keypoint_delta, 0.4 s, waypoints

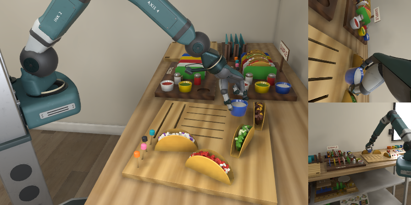R 247 407 735, 19 87 -46, 86 7 50, 33, tips 15 14 124, 15 80 125, 7 45 63. Base. Camera 495, -3 46 89, 100 6 0

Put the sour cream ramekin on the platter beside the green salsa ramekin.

R446509646545501514507498513t500511499i501490499m500500500 B500500500
